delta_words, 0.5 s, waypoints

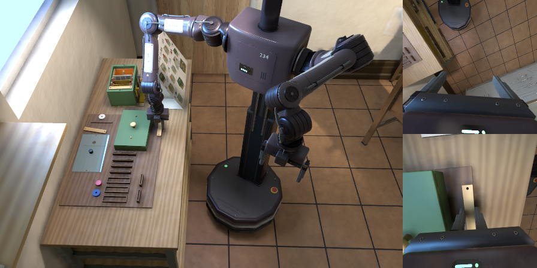R -230 1378 1183, 0 100 0, 100 0 -3, 21. L 237 862 567, 0 100 0, 85 0 -53, 110. Base. Camera 2266, 0 77 63, 100 1 0

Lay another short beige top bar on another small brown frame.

R left 1 up 147 close 10 L right 0 tipaway 0 B500500500
